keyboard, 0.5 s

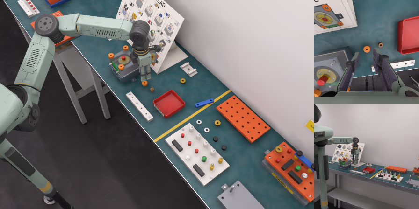R -88 1061 880, 0 100 0, 42 0 -91, 36. Base. Camera 1144, -2 83 56, 100 3 0

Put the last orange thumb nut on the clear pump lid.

> f21 q10
